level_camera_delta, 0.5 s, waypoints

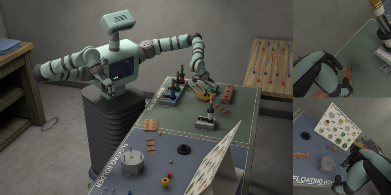R -200 744 1358, 0 100 0, 65 0 -76, 14, tips 14 21 91, 14 58 92, 5 36 62. L 344 945 1680, -1 100 0, -96 -1 29, 14, tips 14 -21 91, 14 -58 92, 5 -37 62. Base. Camera 1952, -2 49 87, 100 3 0

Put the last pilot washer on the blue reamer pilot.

R500500500500500500501t500499500i500500500m500500500 L557531505500433500501t500500500i500500500m500500500 B500500500
